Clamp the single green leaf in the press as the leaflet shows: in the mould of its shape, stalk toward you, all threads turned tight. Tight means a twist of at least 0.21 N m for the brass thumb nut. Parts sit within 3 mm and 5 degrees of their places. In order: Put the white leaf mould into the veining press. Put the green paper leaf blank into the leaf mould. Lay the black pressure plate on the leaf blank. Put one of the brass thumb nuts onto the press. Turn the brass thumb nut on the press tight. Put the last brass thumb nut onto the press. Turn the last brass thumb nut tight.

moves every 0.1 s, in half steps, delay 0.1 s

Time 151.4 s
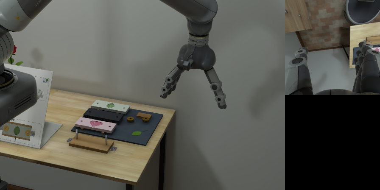C528 R539670578500600500412500548152t500408676i530590678m500590678r470590678e455556551

hold
Rt500498499i500503499m500503499r500503499
Rt500490494i500510495m500510495r500510495
Rt500480487i500520488m500520488r500520488
Rt500475482i500522485m500522485r500522485
Rt500479483i500518487m500518487r500518487
Rt500488489i500512491m500512491r500512491
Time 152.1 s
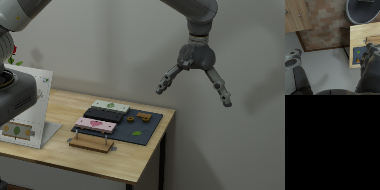C528 R539670578500600500412500548152t500386661i530613664m500613664r470613664e455556551

hold
Rt500498498
Rt500499500i500499500m500499500r500499500
R495504507t500509508i500489506m500489506r500489506
R489510519t500512511i500487509m500487509r500487509
R477520539500498500500t500514511i500488509m500488509r500488509
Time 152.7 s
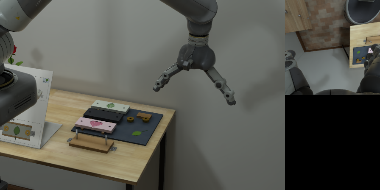C528 R539671579500600500412500548152t500384659i530612663m500612663r470612663e455556552

R465532558500496500500t500514510i500487509m500487509r500487509
R456538572t500505504i500497502m500497502r500497502
R450542577500496500500t500511506i500494503m500494503r500494503
R449544580500496500500t500502501i500499500m500499500r500499500
R450546582500496500500t500508504i500494503m500494503r500494503
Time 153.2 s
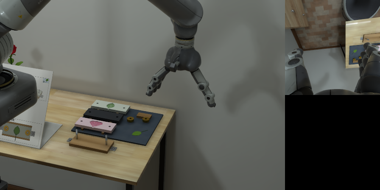C528 R528681597500600500411500545152t500399670i530600672m500600672r470600672e456556560

R450546582500496500500t500500501i500498502m500498502r500498502
R450544582500496500500t500504502i500499501m500499501r500499501
R450544582502496499500t500514506i500493503m500493503r500493503
R450544582502496499500t500499499i500500501m500500501r500500501
R448544583500496500500t500496498i500501500m500501500r500501500
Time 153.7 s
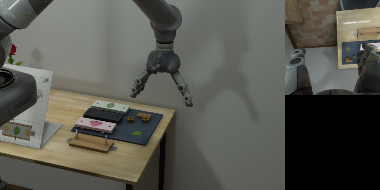C528 R514694620500600500409500542152t500407675i530595675m500595675r470595675e458559573

R450544582500496500500
R450546582500496500500
R451544581502496499500
R450544582502496499500t500499500
R450544582500496500500
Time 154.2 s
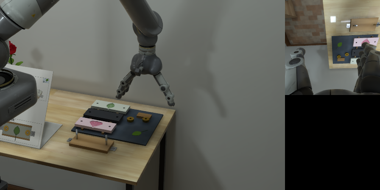C528 R500706642500600499408501539152t500401672i530597674m500597674r470597674e459566590

R448546583500496500500
R450546582502496499500
R449544580502496499500
R450542582502496499500
R450544582500496500500
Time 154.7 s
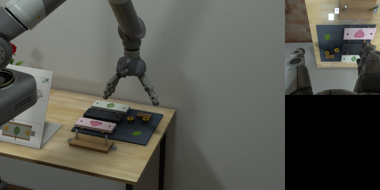C528 R486719665500600499407500536152t500400672i530597674m500597674r470597674e457577608

R450546582500496500500
R450546582502496499500
R450546582502496499500
R453544575502496499500
R458542571503496501500
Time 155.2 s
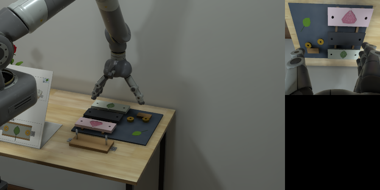C528 R472732688500600499405500533152t500400672i530597674m500597674r470597674e452592626

R465536558
R473532543502498499500
R482522527
R491512513
R498506505
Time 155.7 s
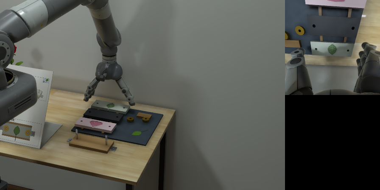C528 R464740701500600499405500531152t500400672i530597674m500597674r470597674e448601634

R500504500
R500502500
hold
hold
R502510499501500502500
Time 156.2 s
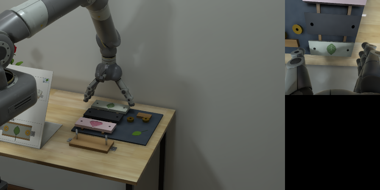C528 R464741701500600500405500531152t500400672i530597674m500597674r470597674e448602634

R503522501502500504500
R504528500
R503526501501500502500
R500520500
R500514500
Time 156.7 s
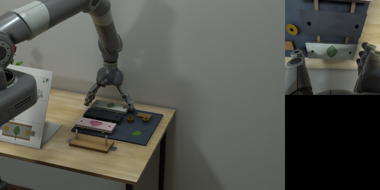C528 R464748701498600500405498531152t500400672i530597674m500597674r470597674e449608634

R502508499
hold
hold
hold
Rt500509504i500491504m500491504r500491504
Rt500513504i500487504m500487504r500487504
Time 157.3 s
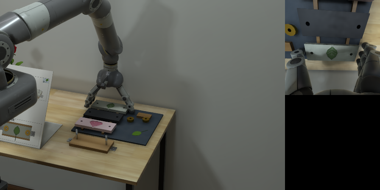C528 R464749701498600501405498531152t500400672i530597674m500597674r470597674e449608634

hold
Rt500498499i500493501m500496501r500496501
Rt500501501i500496502m500496502r500496502
Rt500512506i500492504m500491504r500491504
Rt500524508i500489504m500488504r500488504
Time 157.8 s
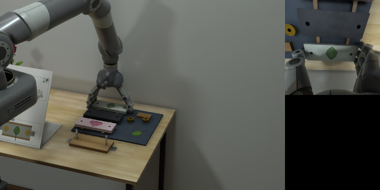C528 R464749701498600501405498531152t500405674i530586678m500586678r470586679e449608634

hold
Rt500528509i500485502m500484502r500485502
Ri500484502r500484502
hold
Rt500527509i500486503m500486503r500486503
Rt500525508i500487503m500487503r500487503
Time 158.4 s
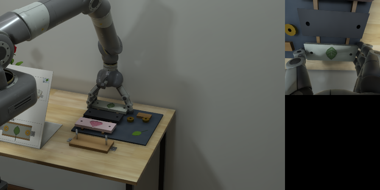C528 R464749701498600501405498531152t500406675i530584678m500585678r470585678e449608634

R500492500t500523508i500489503m500488503r500488503
R500480500t500522508m500489503r500489503
R501456497
R498434487t500522508i500490503
R492436462
R485460427t500523508i500489503
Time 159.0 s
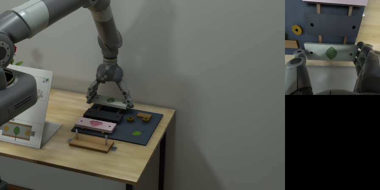C528 R464738699498600501405498531152t500406675i530585678m500585677r470585678e449596630

R479484401e510434457
R479494392497500499500t500524508i500488503m500488503r500488503e507442461
R477498393
R476502396
R479502396
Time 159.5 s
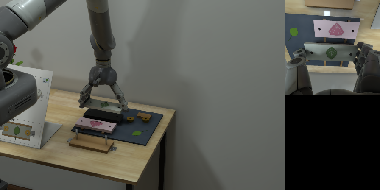C528 R458734672499600501405499531152t500406675i530585678m500585677r470585677e450580620

R480500398499500498500
R481500409
R483500428
R491500446
R494500467
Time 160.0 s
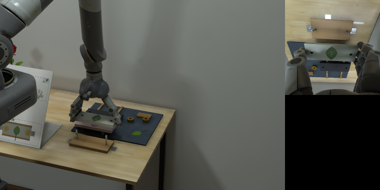C528 R453735647500600501405500531152t500406675i530585678m500585677r470585677e447571616

R496500484
R497502495497502499500
R500504500
hold
hold
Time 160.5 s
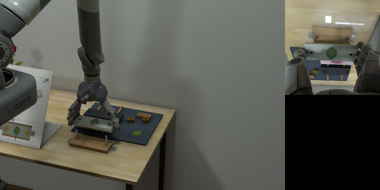C528 R452735644500600500405500531152t500406675i530585678m500585677r470585677e446571617

R500500500
hold
hold
hold
R495500487500498500500
R490502471
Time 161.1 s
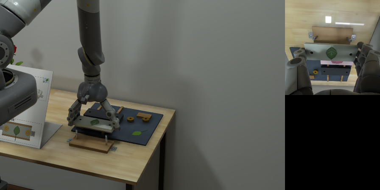C528 R452736643500600499405500531152t500406675i530585678m500585677r470585677e446571617

R488506463501498502500
R487508462
R493512472
R496514488
R497514499
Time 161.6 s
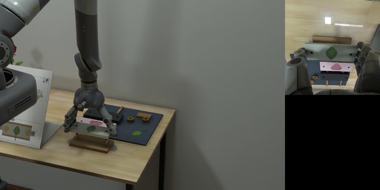C528 R450739635499600500405499530152t500406675i530585678m500585677r470585677e445572619

R500510500
hold
R500502500
R500500500
hold
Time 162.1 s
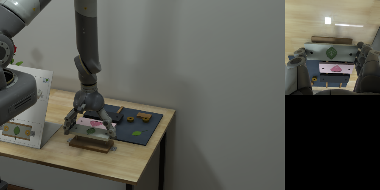C528 R449740635499600500405499530152t500406675i530585678m500585677r470585677e445573620

R500500500
R500506500
R500514500
R500524500
R500532500
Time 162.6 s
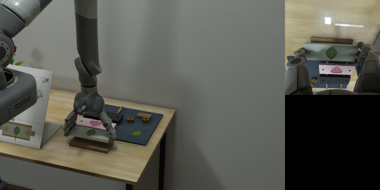C528 R450743635499600500405499530152t500406675i530585678m500585677r470585677e445575621

R500532500
R500526500t500517506i500491502m500491502r500491502
R500516500t500506503i500497501m500497501r500497501
R499510498t500499500i500501500m500501500r500501500
Rt500498499i500502500m500502500r500502500
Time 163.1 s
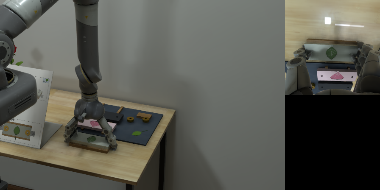C528 R450750635499600500405500530152t500404674i530586677m500586677r470586677e444582627

Rt500498498i500503500m500503500r500503500
Rt500497498i500503501m500503501r500503501
Rt500488493i500513495m500513495r500513495
Rt500490494i500513494m500513494r500513494
Rt500496497m500510495r500510495
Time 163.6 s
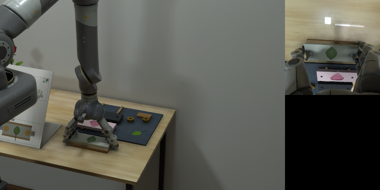C528 R449750635499600500405500530152t500397670i530595675m500595675r470595675e444582627

R500496500t500501500
R500488500i500501499m500501499r500501499
R500474500
R500460500
R502452499
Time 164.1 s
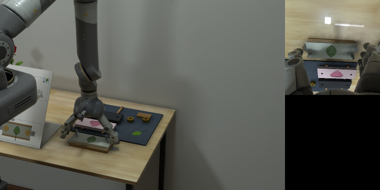C528 R450744635500600500405500530152t500396669i530601671m500601671r470601672e444577624

R500452500
R499462498
R500476500500500500500
R500488500
hold
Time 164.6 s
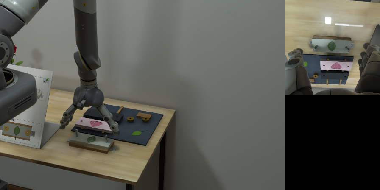C528 R450736635500600500405500530152t500396669i530601671m500601671r470601671e444570617

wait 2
Rt500501501i500503499m500499501r500502499
Rt500504503i500508496m500496503r500508496
Rt500508505i500516491m500492505r500513493
Rt500510506i500519488m500491506r500517490
Rt500508505m500492504
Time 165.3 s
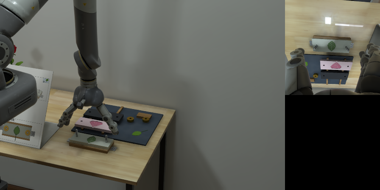C528 R450736635500600500405500530152t500402673i530616663m500595676r470614665e444569617

Ri500508494r500508494
Rm500498501r500506495
Ri500502498
Rt500503500m500498500
R503500501500508500500t500511500m500489500
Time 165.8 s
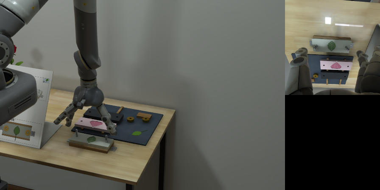C528 R450736635500600500405500530152t500407676i530624657m500590678r470624657e444569617

R506500504500518500500t500512500m500488500
R512500505500534500500t500510499m500489499
R519500506500552500500t500508499m500489499
R524502508500564500500t500507499m500489500
R526502511500570500500t500507500m500487500
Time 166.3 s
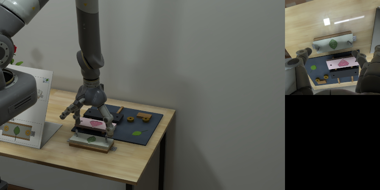C528 R454736637500600500424500565125t500423676i530625657m500571678r470624657e445570616

R526502511500572500500t500507500m500487500
R526502511500572500500t500507500m500488500
R525502510500572500500t500508499m500487500
R528502511500572500500t500508499m500487500
R528502511500572500500t500509500m500488496
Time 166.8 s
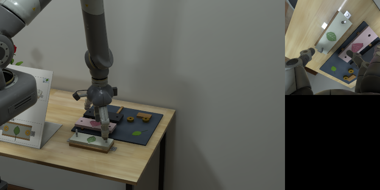C528 R460736640500600500478500597098t500432676i530625657m500554678r470624657e446572617

R526502511500572500500t500509500m500488490
R526502511499572498500t500510500m500486483
R525502510499572498500t500510500m500488486
R526500511500572500500t500510500m500490492
R528500511500572500500t500512495m500497498
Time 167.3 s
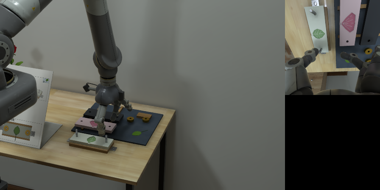C528 R468737643500600499553501585062t500446676i530625657m500531660r470624657e445574620

R528502511500574500500t500512490m500496500
R524504512502572499500t500512486m500497500
R525502510502572499500t500513486
R528502511500572500500t500510491
R526502511500572500500t500508495
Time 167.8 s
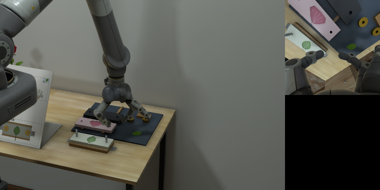C528 R476737646499600500596501528038t500466659i530625657m500527660r470624657e443578625

R526502511499572498500t500497504i500499501m500496499r500500501
R528502511499572498500t500492505i500500501m500499500r500501500
R526504511500572500500t500502500m500501500
R526504511500572500500t500506497m500502500
R526504511499572498500
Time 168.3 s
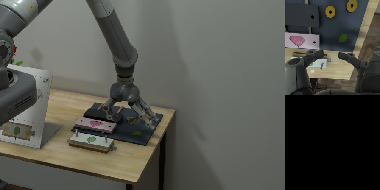C528 R484738649499600500591500458036t500467659i530624658m500527660r470625657e439583632

R526504511499572498500i500501499
R526506511502572499500
R525506510502572499500
R524506508499568498500
R520508508499558498500
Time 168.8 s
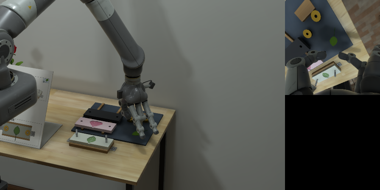C528 R490740652499600500548500412033t500471658i530624658m500527660r470625657e435589638

R517512507500546500500
R514512506500528500500
R513512504
R508510503
R503506501
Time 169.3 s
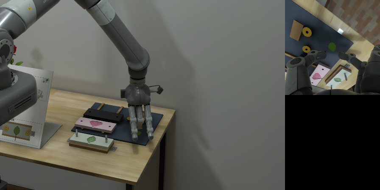C528 R494743654500600499520500402033t500471658i530623658m500527660r470625657e433597642

R500504500
hold
hold
R502500499500490500500
R502500499500476500500
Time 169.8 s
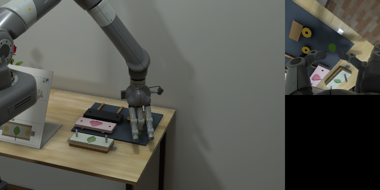C528 R494744654500600499524500403033t500471658i530624658m500527660r470625657e434597642

R503502501500458500500
R503504501500444500500
R500506500500436500500
R500510500502436499500
R503524501503456501500
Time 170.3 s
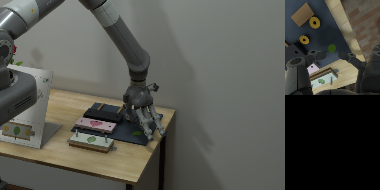C528 R495745654500600500570499428033t500471658i530623658m500527660r470625657e440595637

R503536501501480502500
R500536500
R498528501
R500520500
R501514497
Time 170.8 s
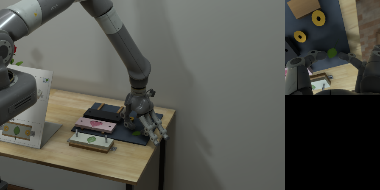C528 R495753654499600500576500435033t500471658i530623658m500527660r470625657e443601637

R502508499
hold
Rm500500501
hold
Rt500503500m500497501
Rt500504500m500496501
Rt500504500m500496500
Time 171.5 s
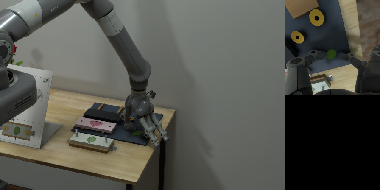C528 R495754654500600500576500435032t500471658i530623658m500526660r470625657e444603637

Rt500504500m500495500
Rm500496500
Rt500503500m500496500
Rt500498500m500500501
Rt500500499i500499500m500497499r500497502
Rt500501499i500495504m500496498r500493506
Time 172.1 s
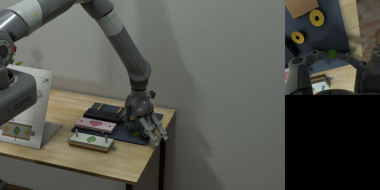C528 R495754654500600500576500435022t500475658i530623659m500521660r470624657e444603637

Ri500493506r500493506
Rt500503499i500495504m500495498r500492506
Ri500497502m500495499r500492506
Ri500497502r500492506
R497500499i500497502r500492505
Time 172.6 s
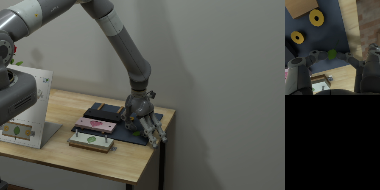C528 R495754654500600500576500435022t500475658i530613667m500520660r470613666e444603637

R497494499i500495503r500492505
R498484501i500495503r500492505
R500470500i500495503r500492504
R500458500i500495503
R497440499500506500500
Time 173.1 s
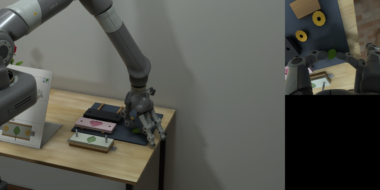C528 R495748654500600500576500434022t500475658i530606671m500520660r470600673e442597636

R495428498500518500500
R483438493498542501500i500497501
R471458488498562501500
R461478486500570500500
R458492483500572500500i500498501
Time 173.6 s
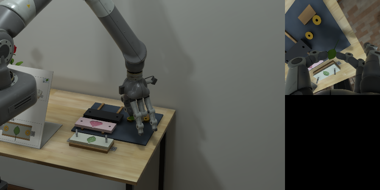C528 R489734651500600500540500409022t500475658i530602673m500520660r470600673e431586638

R454498481498572501500
R452500480498570501500
R452502482498570501500
R454502481500570500500
R454502481500570500500
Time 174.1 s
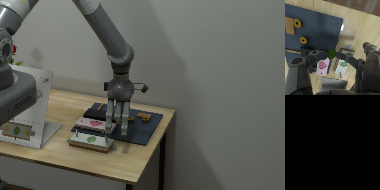C528 R476734646500600500472500404022t500475658i530600674m500520660r470600673e419584643

R453500479498570501500
R454500481498570501500
R452502482498570501500
R454502481498570501500
R454502481500570500500
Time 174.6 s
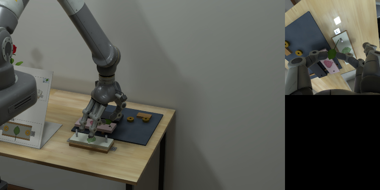C528 R463734641500600500417500444022t500475658i530600674m500520660r470600673e407584647

R454500481499568498500
R457500482498564501500
R462500483500554500500
R470502486500540500500
R477502489498520501500
